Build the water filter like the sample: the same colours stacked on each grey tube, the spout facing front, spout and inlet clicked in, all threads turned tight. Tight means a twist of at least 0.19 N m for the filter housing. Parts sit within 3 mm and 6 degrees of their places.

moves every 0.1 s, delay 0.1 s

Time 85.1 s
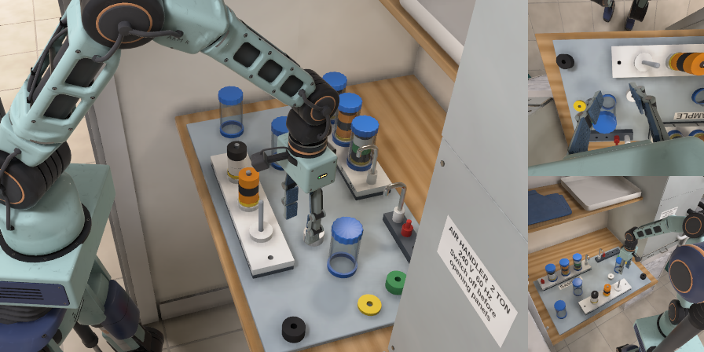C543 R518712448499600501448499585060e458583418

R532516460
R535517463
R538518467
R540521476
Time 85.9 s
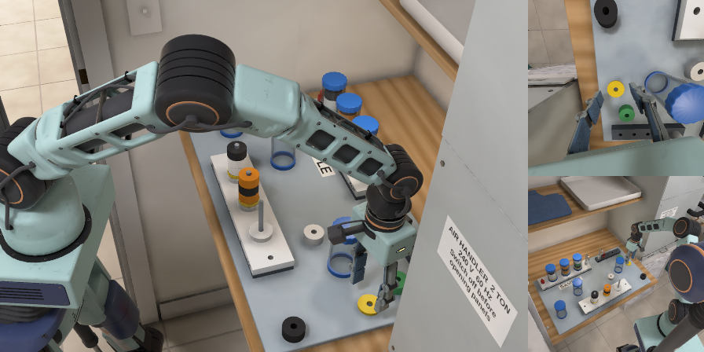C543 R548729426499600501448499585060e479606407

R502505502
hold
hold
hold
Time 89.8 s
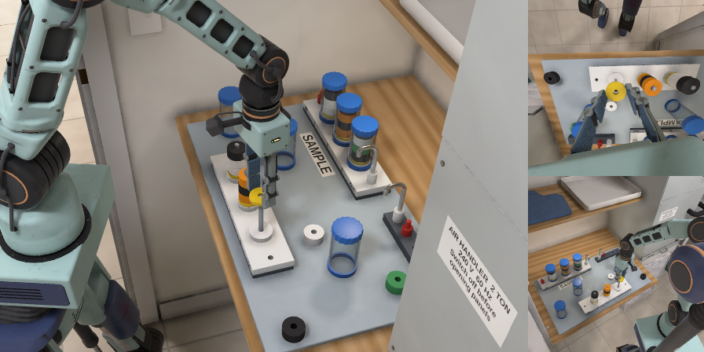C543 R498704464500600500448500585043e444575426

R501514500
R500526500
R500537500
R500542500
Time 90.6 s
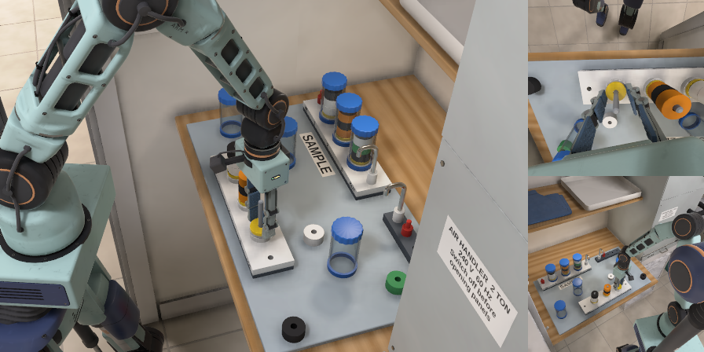C543 R498726465500600500448500585043e460584429

Re503501496
hold
hold
R500500500
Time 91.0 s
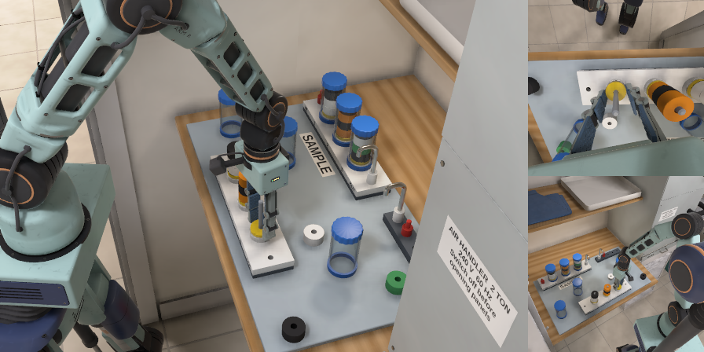C543 R498726465500600500448500585043e461585428

hold
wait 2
R500500500500500500510
R500500500500500500508
hold
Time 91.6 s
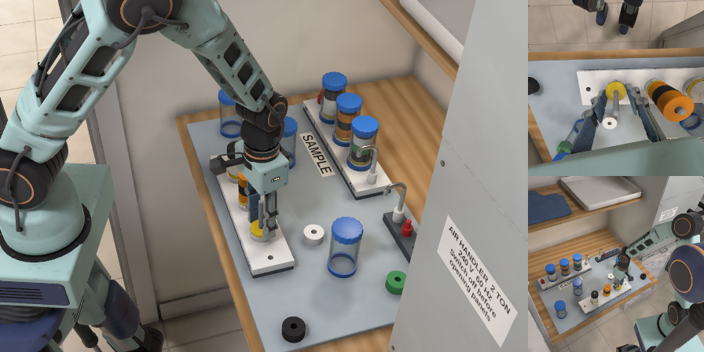C543 R498726465500600500448500585045e461585428

hold
R500499500500500500505
R499494500
R498487498
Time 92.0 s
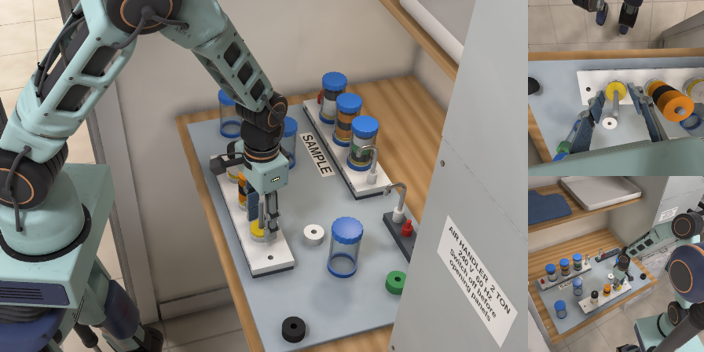C543 R498726465500600500448500585052e461585428

R494484485
R489486469500500501500
R495493457
R507499449
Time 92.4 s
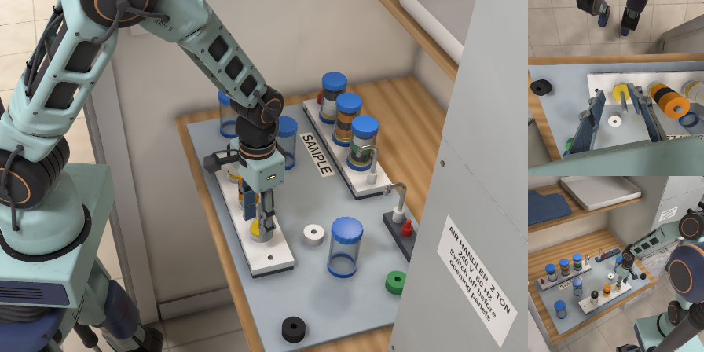C543 R496720458500600500448500585053e454580424

R517503448
R521503449
R523503449
R523504449
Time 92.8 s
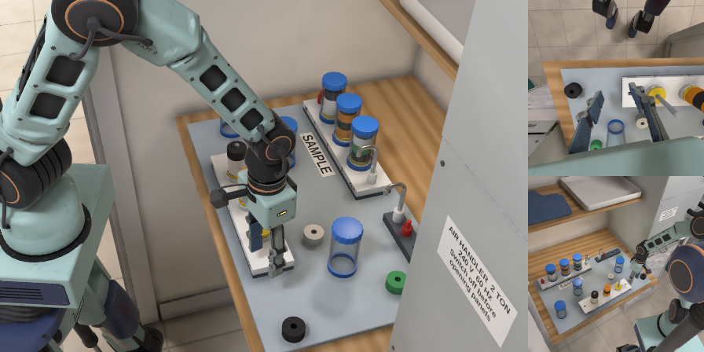C543 R501720436499600501448499585058e453581413

R522508452
R521512456e510516474
R515515470
R507516486
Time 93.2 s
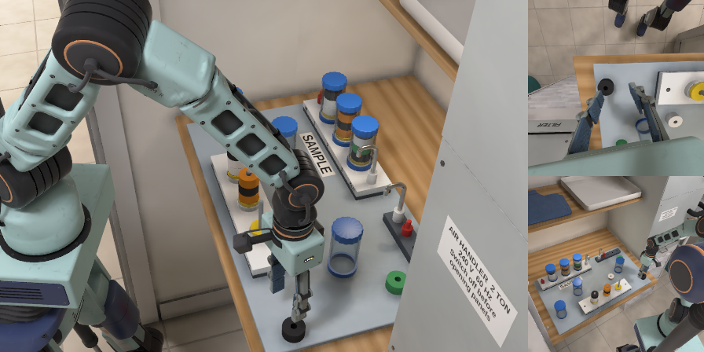C543 R511724415499600501448499585058e456587401

R502512497
hold
hold
hold
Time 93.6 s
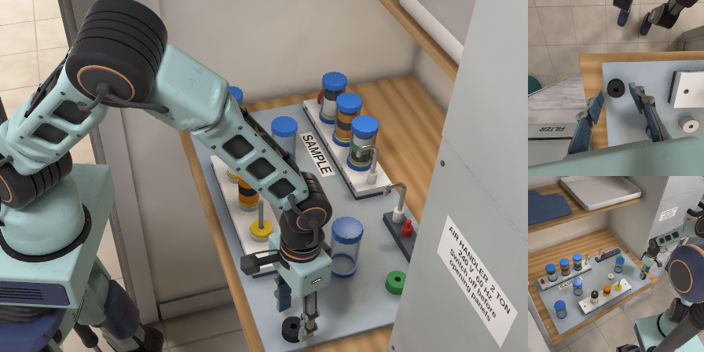C543 R513729412499600501448499585058e460590399

R500512500
R500522500
R501518500
R501507500
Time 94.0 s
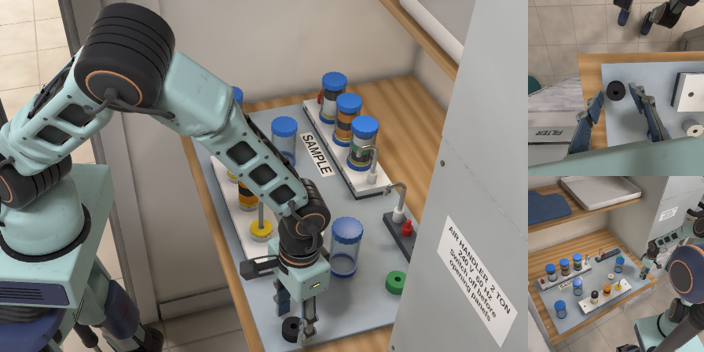C543 R513733412499600500448499585058e463593399

R500501500
hold
hold
R500500500500500500479
hold
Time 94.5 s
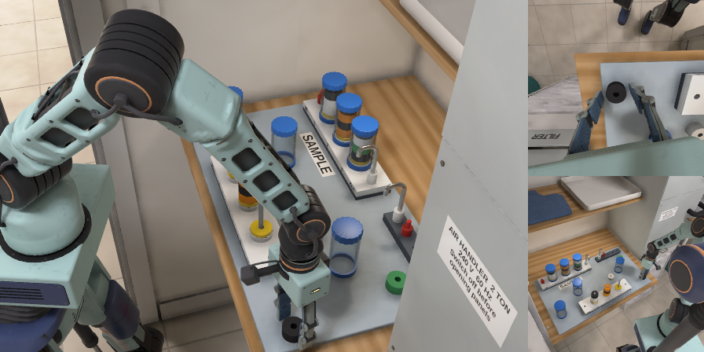C543 R513735412500600500448499585058e464594399

hold
hold
hold
hold
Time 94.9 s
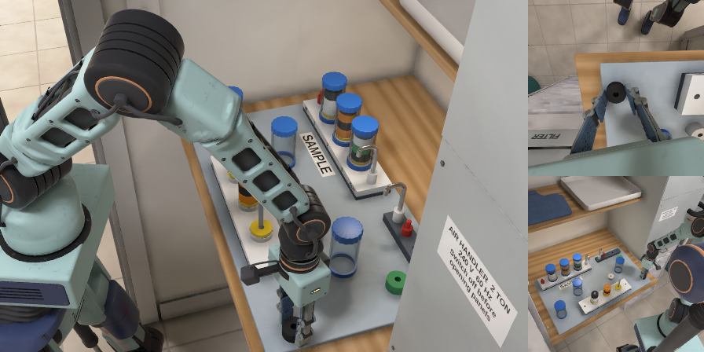C543 R513735412500600500448499585040e464594399

R500499500
R500493500
R499485502
R496476512
R493471525
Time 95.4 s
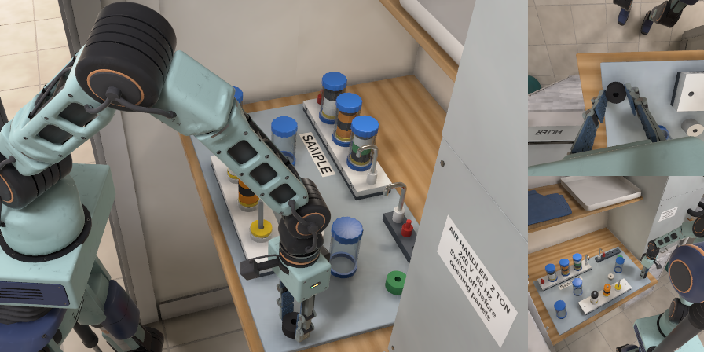C543 R513731413500600500448500585040e462592399

R491469535
R488471541
R488473544
R488474543
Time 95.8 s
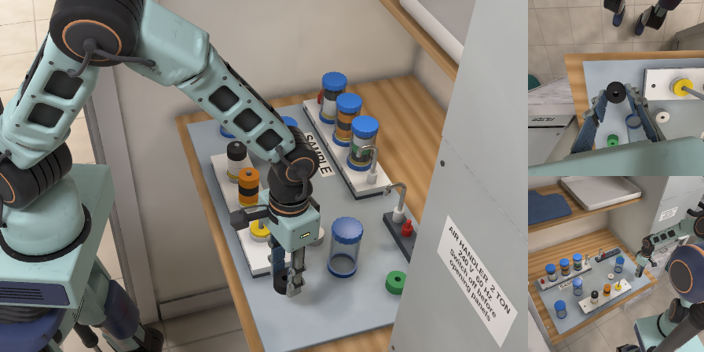C543 R508718428500600500448500585040e454583408

R488474543
R488475544
R488476544
R488477544e487492514
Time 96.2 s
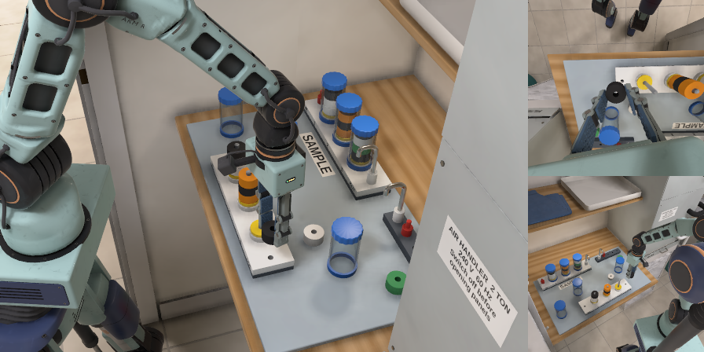C543 R503707447500600500448500585040e446577418

R489482540
R491490533
R495502521
R498510510
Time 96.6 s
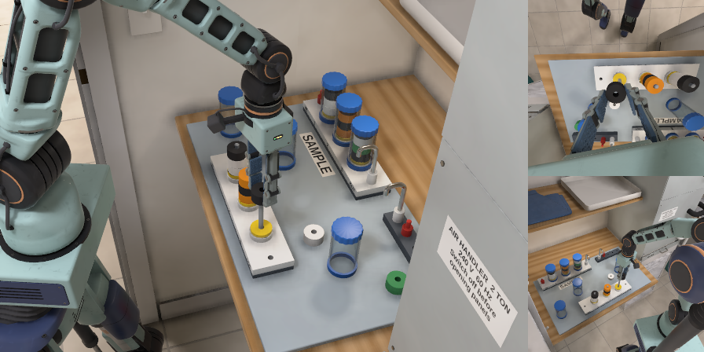C543 R498700463500600499448500585040e442574424

R499508503
hold
hold
hold
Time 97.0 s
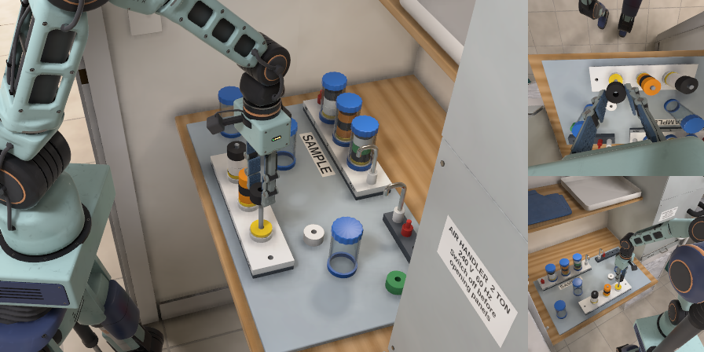C543 R498703464499600500448500585040e445575425

R501506500
R501514500
R500525500
R500533500
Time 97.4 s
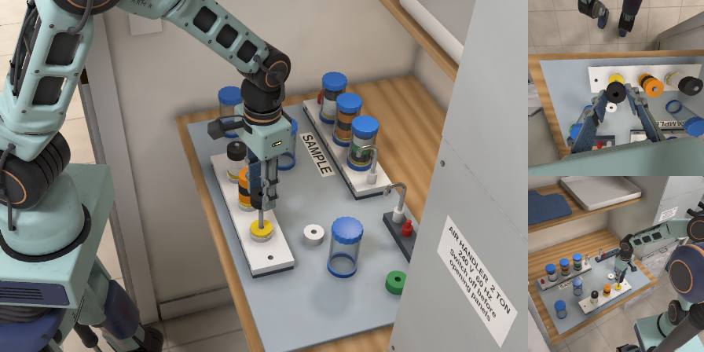C543 R498707464499600500448500585040e447576425

R500536500
R500535500
R500523500
R500510500
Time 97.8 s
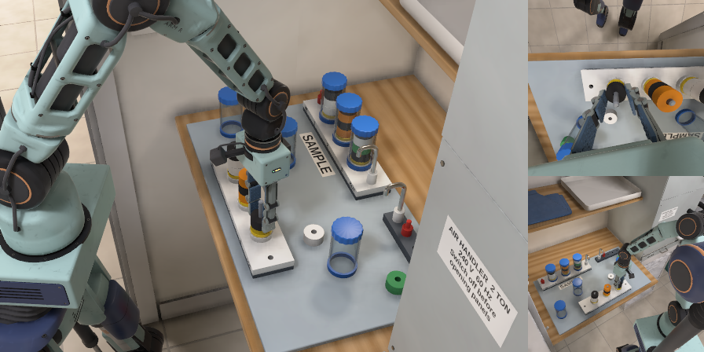C543 R498722464499600500448499585040e458582426

R499502500
hold
hold
R501500500500500500510
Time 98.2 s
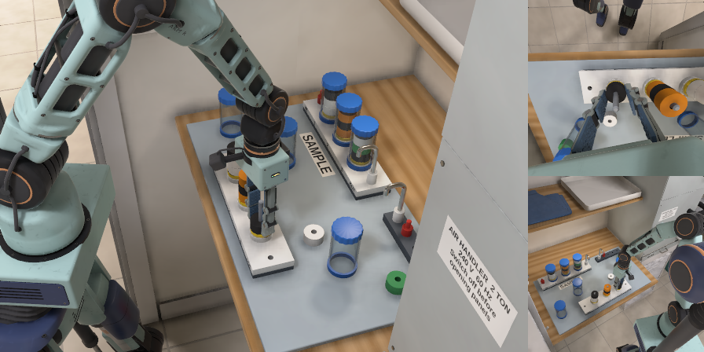C543 R498723464499600500448500585040e460583427

R501500500500500500509
hold
hold
R500498500500500500508
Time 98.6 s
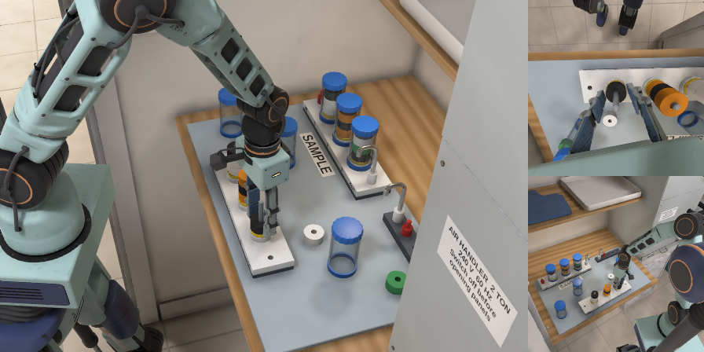C543 R498723464499600500448500585049e460584427

R500492500
R504484500
R517475498500500499500
R531470497
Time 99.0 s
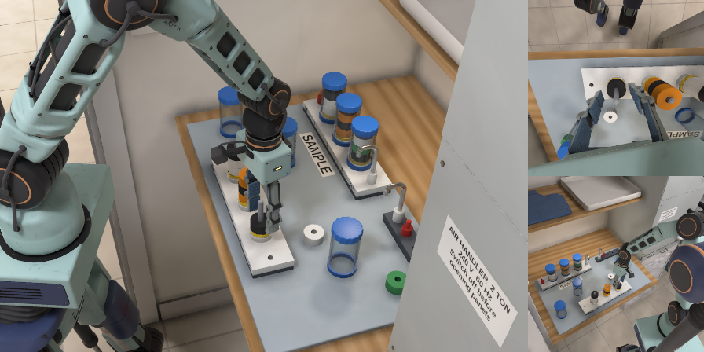C543 R500718464500600500448500585057e457582426

R542472494501500499500e505504487
R549476492
R552482490501500499500
R553487490
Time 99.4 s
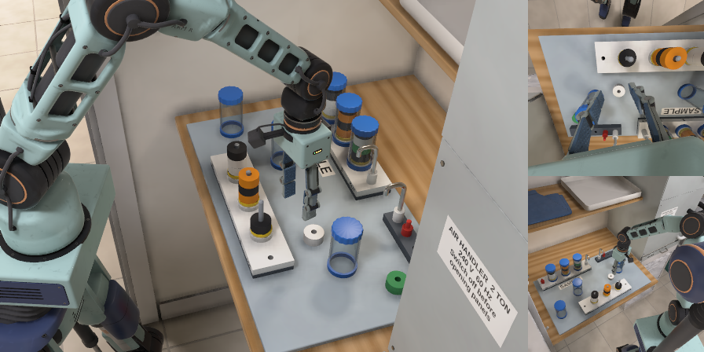C543 R518707462501600501448500585057e459583422

R555494489501500498500
R555502487
R552511482
R547520479
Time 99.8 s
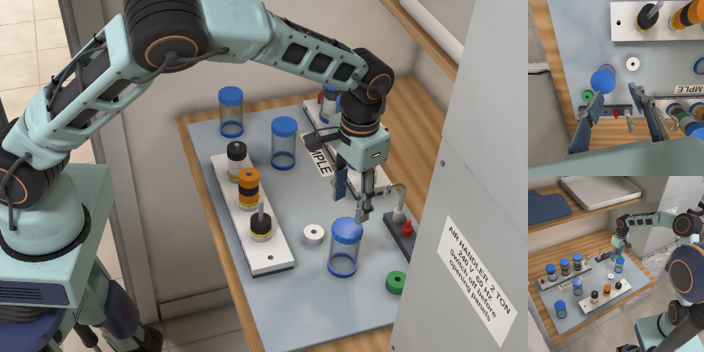C543 R542705457502600503448499585057e470592419

R540528473499500499500
R533533470499500500500
R526535469499500500500
R520534472499500501500e517532490
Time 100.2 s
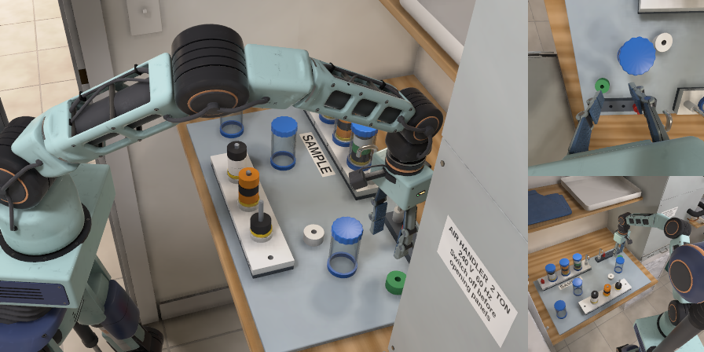C543 R559718445501600502448499585057e482608416

R511528481e512524493
R505520491499500500500e506514497
R501509498
R500503500
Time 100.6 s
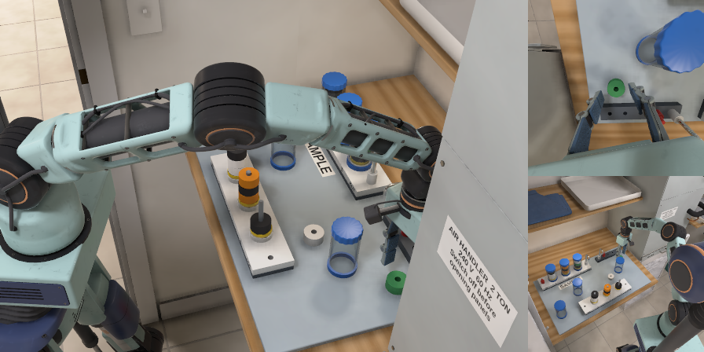C543 R563728438499600501448499585057e488619413

hold
hold
R500511500
R500522500
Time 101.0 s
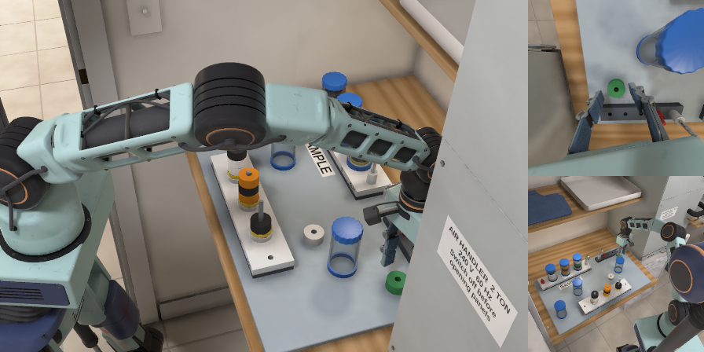C543 R563729438500600501448499585057e488619413

R500519501
R500507501
R500501500
hold
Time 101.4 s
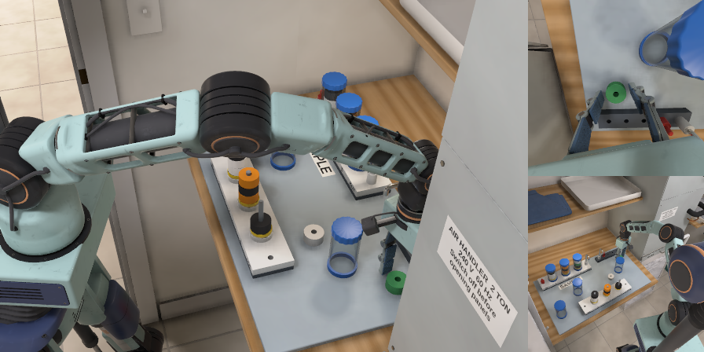C543 R563735438500600501448499585057e490623414

R500501500500500500480
R500500500
hold
hold
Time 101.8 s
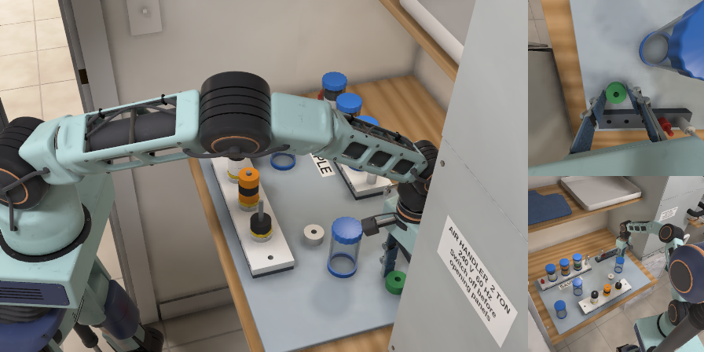C543 R563735438500600500448499585042e490623414

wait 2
R500496500
R500490500
R498479500500500499500
R495466501
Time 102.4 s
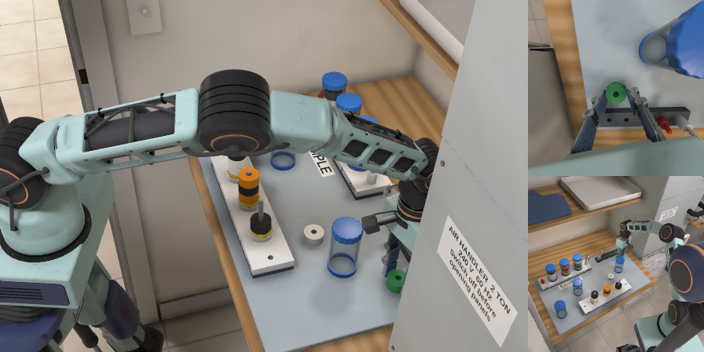C543 R563734438500600501448499585041e490621414

R490456503501500499500
R484453506501500499500
R477455509501500499500
R471458512e472464497
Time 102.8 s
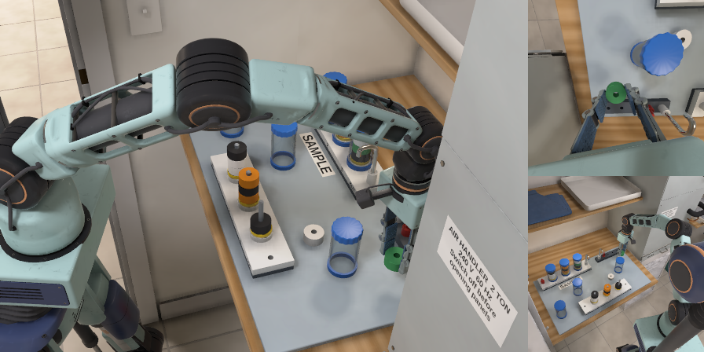C543 R559716439502600501448500585041e482608413

R465466515
R459475517
R454484520
R452490521
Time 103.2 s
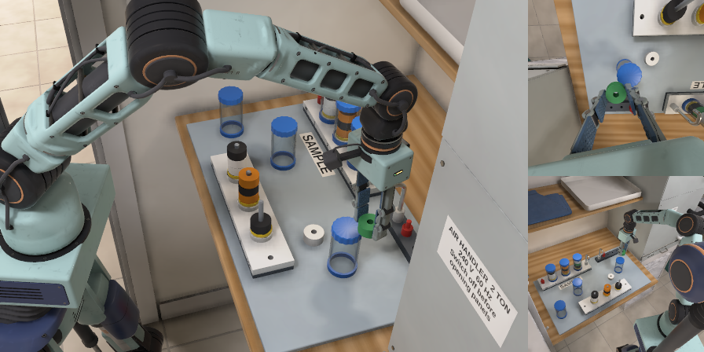C543 R544701445503600502448500585041e469593413

R452495520500500502500
R452497520
R453497520499500502500
R451498521
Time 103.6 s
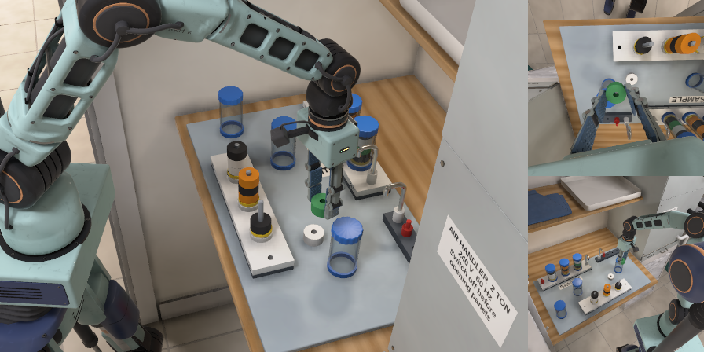C543 R523698454503600501448500585041e456582418

R453501520500500502500
R457505518500500502500
R468509514
R482513508
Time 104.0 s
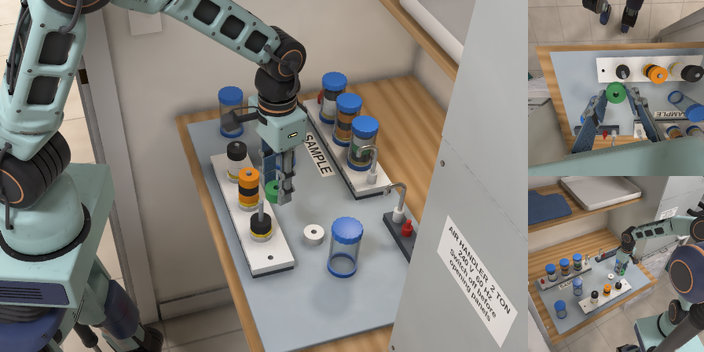C543 R503699462501600500448500585041e444575424

R494512503
R499506500500500501500
R500501500
hold
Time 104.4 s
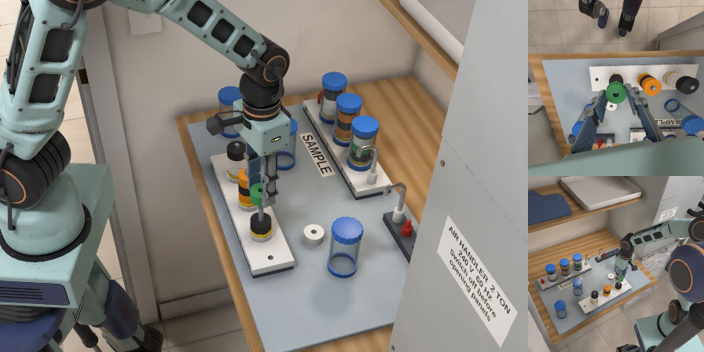C543 R498703464500600500448500585041e445575425

hold
R501505500
R500512500e510505496
R500519501
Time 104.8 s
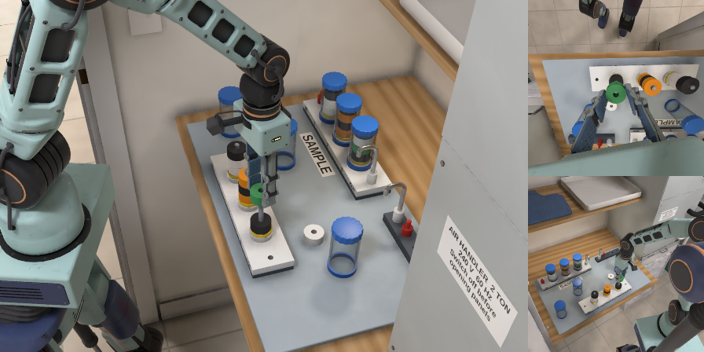C543 R498704464500600500448500585041e445575425

R500523500
R500525500
R500524500
R500517500
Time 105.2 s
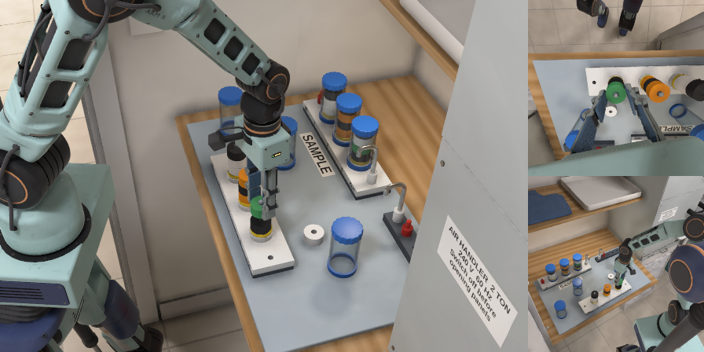C543 R498713464500600500448500585041e453579424

R500508500
hold
hold
R500501499500500500510
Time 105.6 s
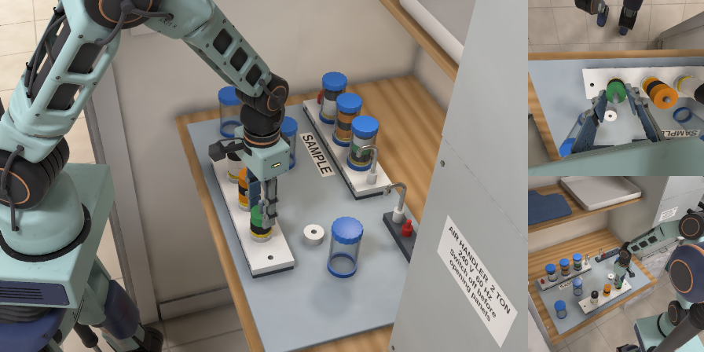C543 R498718465500600500448500585041e456581425

R500501499500500500508
R500500500
hold
R500496500500500500509
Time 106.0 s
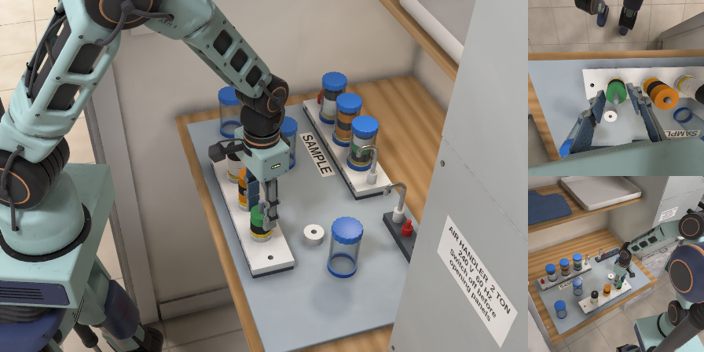C543 R498718464500600500448500585049e456581425

R500491500500501500500
R504486502500503500500
R511483505500507500500
R520491506500511500500
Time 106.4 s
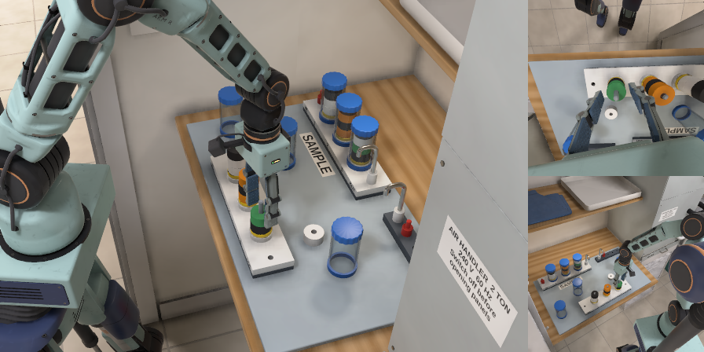C543 R499714465500600500449500586058e454580425

R531504505500514500500
R538515503500515500500
R540519502500516500500
R538523502500516499500
